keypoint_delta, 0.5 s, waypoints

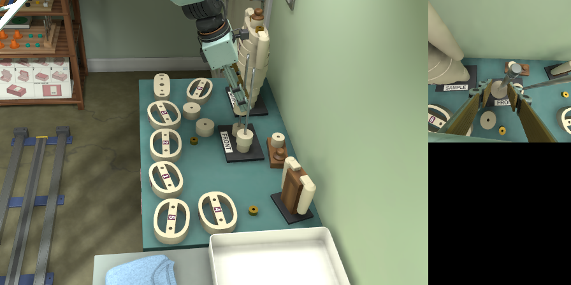R 146 854 1172, 42 91 0, 1 -1 -100, 45. Base. Camera 1010, 4 66 75, 100 -7 0

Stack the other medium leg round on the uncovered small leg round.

R499562499500500492500500512 B500500500
